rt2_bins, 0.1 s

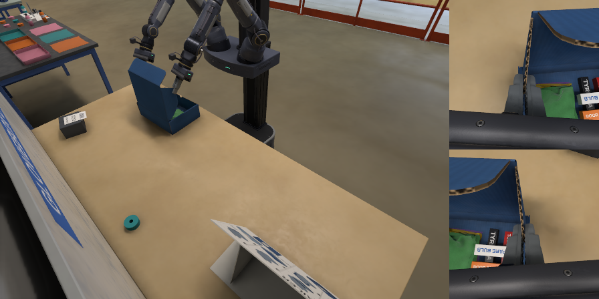R 670 -113 1036, 62 13 -77, 22 -98 1, 3. L 652 184 1035, 63 -6 -77, -10 -99 -1, 3. Base. Camera 1187 1152 1675, -46 -54 -70, -72 69 -6

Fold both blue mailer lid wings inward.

0 126 130 127 129 126 120 254 127 126 127 128 126 136 255 128 128 128
